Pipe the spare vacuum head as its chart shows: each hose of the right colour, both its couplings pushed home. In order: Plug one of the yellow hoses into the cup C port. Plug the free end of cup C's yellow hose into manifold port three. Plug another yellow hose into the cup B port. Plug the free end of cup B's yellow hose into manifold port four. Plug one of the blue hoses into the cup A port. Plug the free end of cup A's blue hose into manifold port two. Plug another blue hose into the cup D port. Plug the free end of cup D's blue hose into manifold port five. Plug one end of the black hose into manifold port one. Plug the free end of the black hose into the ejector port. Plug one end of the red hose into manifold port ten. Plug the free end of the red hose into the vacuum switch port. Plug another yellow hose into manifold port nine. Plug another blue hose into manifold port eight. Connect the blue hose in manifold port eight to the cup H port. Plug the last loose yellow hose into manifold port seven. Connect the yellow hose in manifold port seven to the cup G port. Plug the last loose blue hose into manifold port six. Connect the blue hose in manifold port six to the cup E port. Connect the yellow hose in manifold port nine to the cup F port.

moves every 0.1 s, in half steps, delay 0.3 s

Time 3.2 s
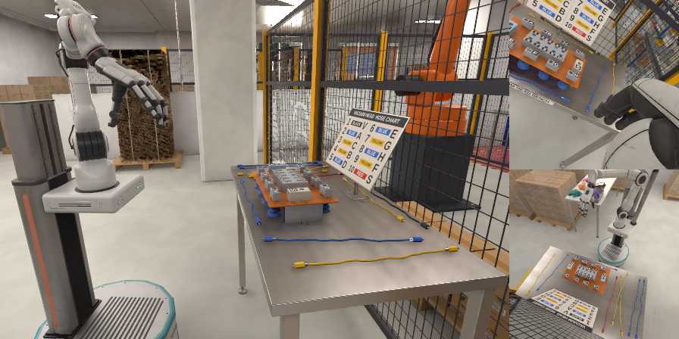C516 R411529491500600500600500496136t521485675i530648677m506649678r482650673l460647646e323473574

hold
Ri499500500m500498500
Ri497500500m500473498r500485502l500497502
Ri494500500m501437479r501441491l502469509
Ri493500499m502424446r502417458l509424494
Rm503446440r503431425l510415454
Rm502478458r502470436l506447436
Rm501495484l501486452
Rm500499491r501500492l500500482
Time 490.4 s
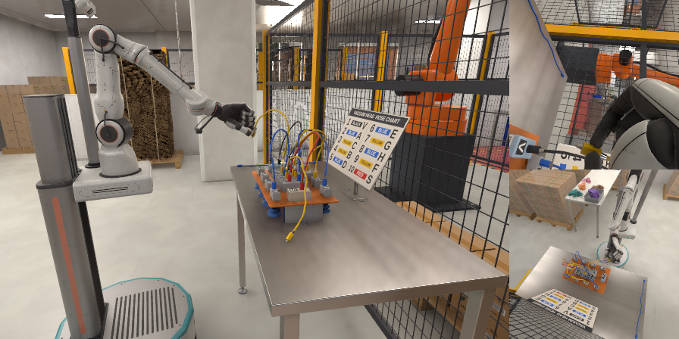C516 R499554590583554484524491597000t524551654i526578657m509564589r486561580l469560573e355459568

R511478382485496510500
R527498379488498511500
R537526386495502509500
R544554400502504509500
R542574419507506506500
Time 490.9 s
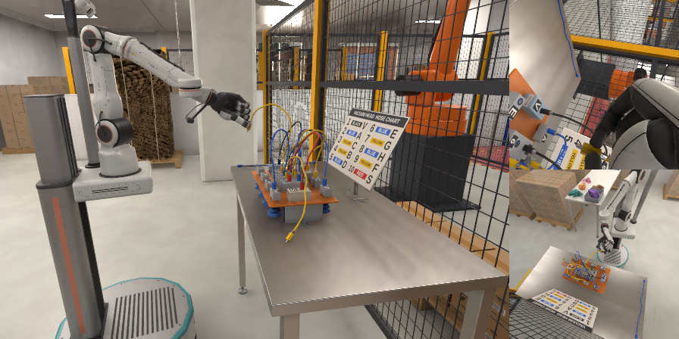C516 R498545564582555484514507599000t524551654i526578657m509564589r486561580l469560573e357459567

R537584438510506503500
R529580456508506500500
R521562471506506500500
R511540482504504499500
R504516493
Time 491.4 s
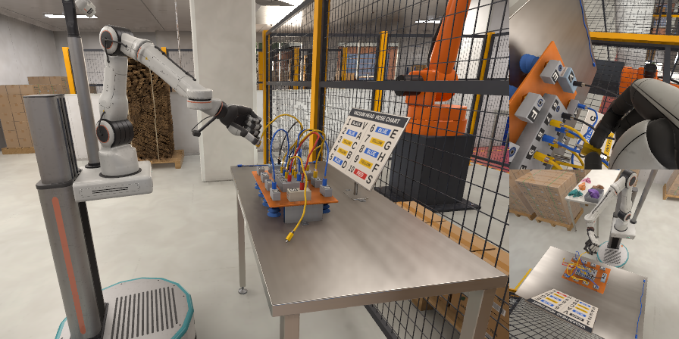C516 R508563542578561486516503599000t524551654i526578657m509564589r486561580l469560573e380464555

R501502498500502500500
hold
hold
hold
hold
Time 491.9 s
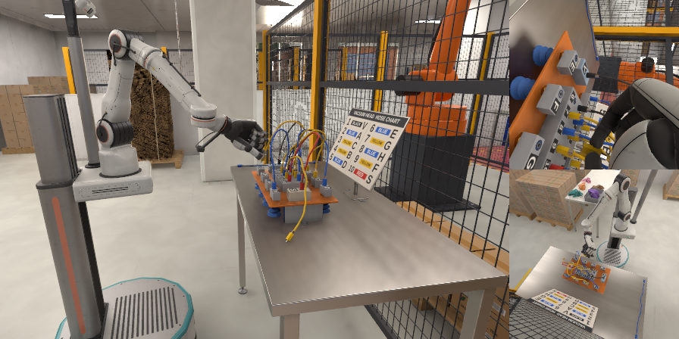C516 R511570538577562486518500598000t524551654i526578657m509564589r486561580l469560573e384465552

R499498504
hold
hold
R498500501
hold
hold
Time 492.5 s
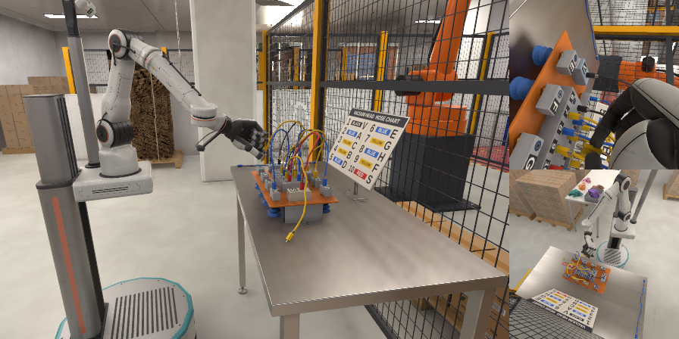C516 R511570539577562485519500598000t524551654i526578657m509564589r486561580l469560573e384465553

R500500500500500492500
R502502501499500483500
R506506500498500472500
R510508501496500463500
R513512498496502457500
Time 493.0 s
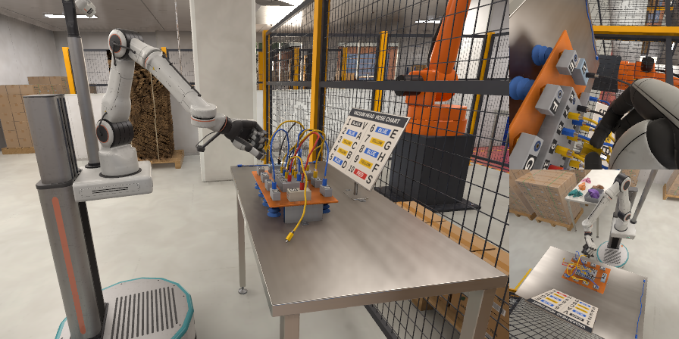C516 R511570539580558485519499598000t524551654i526578657m509564589r486561580l469560573e385466552

R514514496495502459500
R512518495496502472500
R509518496499502483500
R504512499
hold
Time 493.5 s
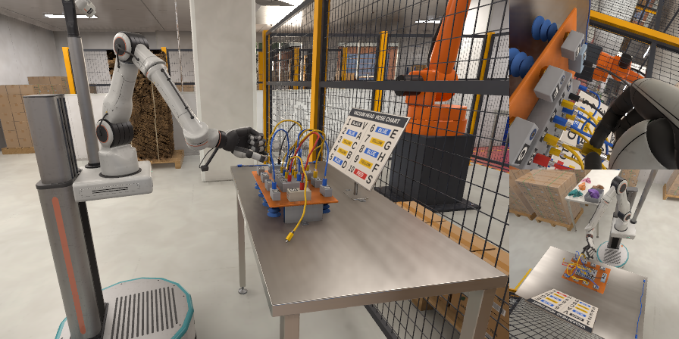C516 R515572538594530483519496598000t524551654i526578657m509564589r486561580l469560573e393470547

Rt506522489i505477485
hold
hold
hold
hold
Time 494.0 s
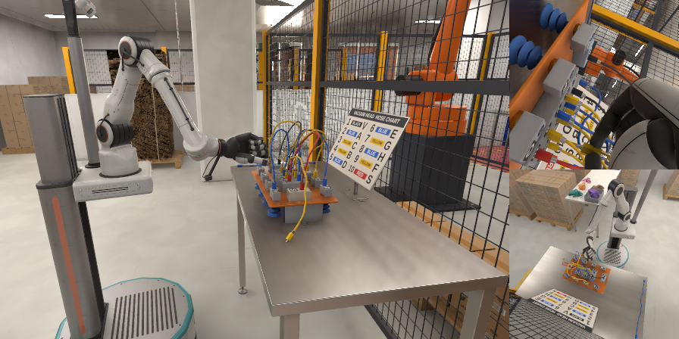C516 R517574538595525482520496598000t525550654i526578657m509564589r486561580l469560573e396472546

hold
hold
hold
R498520499
R497542497
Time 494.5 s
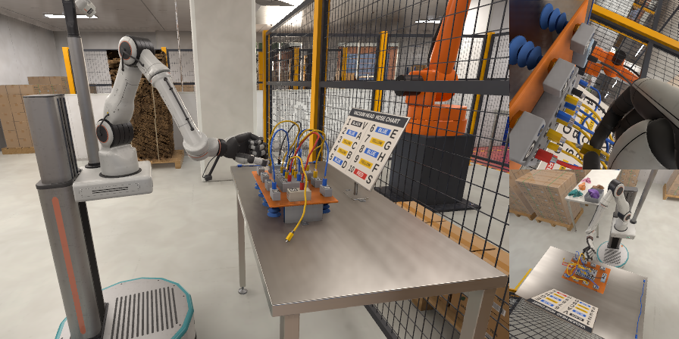C516 R517574538595525482520496598000t526550654i526578657m509564589r486561580l469560573e395472546

R497546497
R498536499t502522490
R498526501
R498520501
R498512501
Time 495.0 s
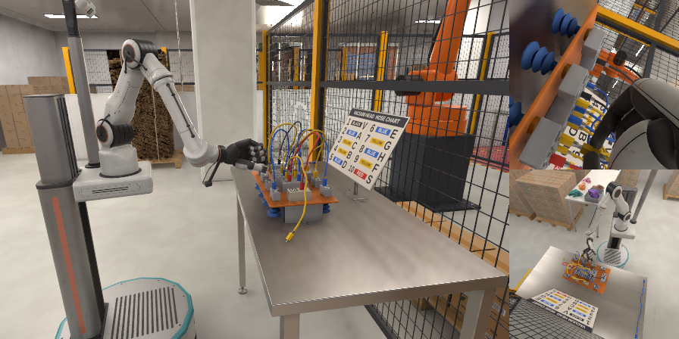C516 R516582537595525482520495598000t526550654i526578657m509564589r486561580l469560573e401476542

R498508501
R499506502
R498504499
R494502498
R492502500
